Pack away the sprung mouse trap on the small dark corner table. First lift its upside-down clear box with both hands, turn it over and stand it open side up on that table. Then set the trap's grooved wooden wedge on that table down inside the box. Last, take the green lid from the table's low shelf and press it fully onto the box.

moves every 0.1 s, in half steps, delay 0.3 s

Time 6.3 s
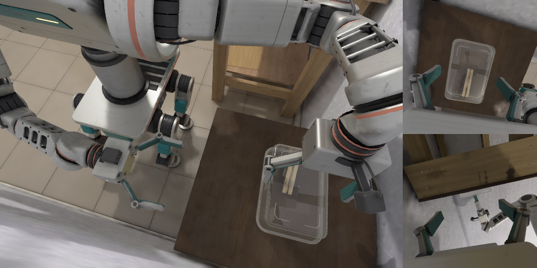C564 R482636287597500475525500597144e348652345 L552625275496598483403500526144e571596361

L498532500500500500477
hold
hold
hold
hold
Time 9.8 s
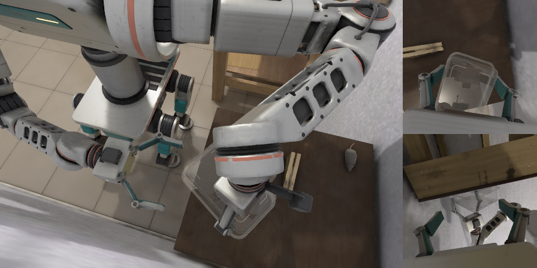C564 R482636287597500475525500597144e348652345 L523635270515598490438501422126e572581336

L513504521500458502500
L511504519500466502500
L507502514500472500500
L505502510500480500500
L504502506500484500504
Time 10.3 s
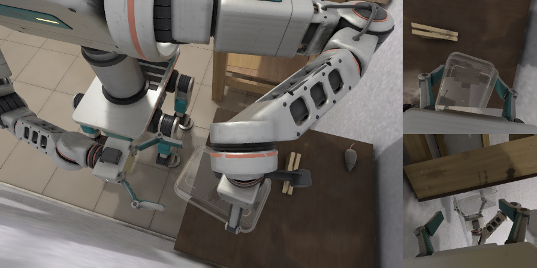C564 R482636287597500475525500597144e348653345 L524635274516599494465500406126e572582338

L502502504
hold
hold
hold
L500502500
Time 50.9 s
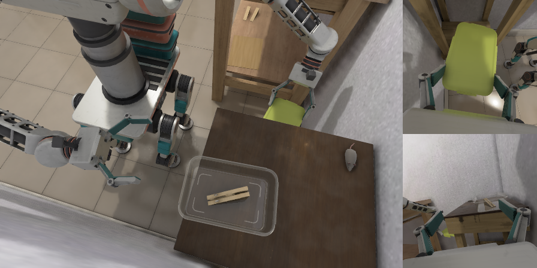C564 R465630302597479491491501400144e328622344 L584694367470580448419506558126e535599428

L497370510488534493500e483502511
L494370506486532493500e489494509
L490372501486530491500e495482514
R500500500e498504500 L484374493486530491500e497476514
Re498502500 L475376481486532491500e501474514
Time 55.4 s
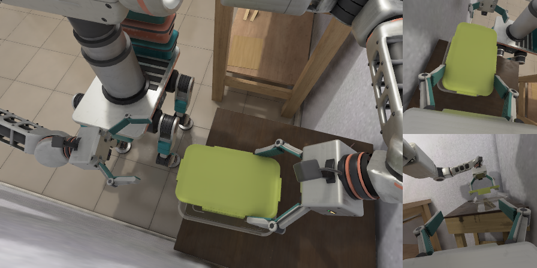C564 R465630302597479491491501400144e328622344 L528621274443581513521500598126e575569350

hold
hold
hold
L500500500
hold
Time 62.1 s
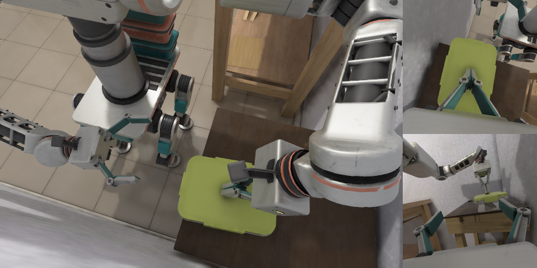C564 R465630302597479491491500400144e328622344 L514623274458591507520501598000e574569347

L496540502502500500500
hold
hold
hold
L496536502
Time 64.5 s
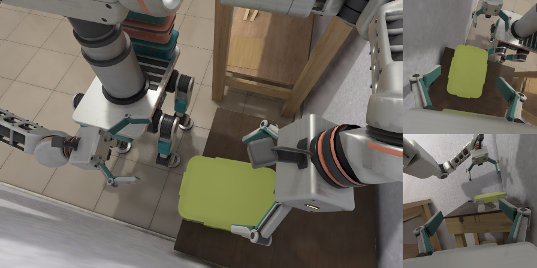C564 R465630302597479491491500400144e328622344 L517603274458591508520500598144e574566344

hold
hold
hold
hold
hold
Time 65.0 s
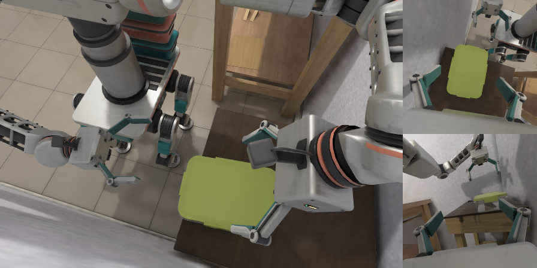C564 R465630302597479491491500400144e328622344 L517603274458591508520500598144e574566344

hold
hold
hold
hold
hold
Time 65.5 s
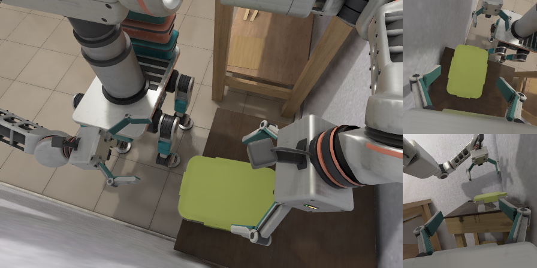C564 R465630302597479491491500400144e328622344 L517603274458591508520500598144e574566344

done
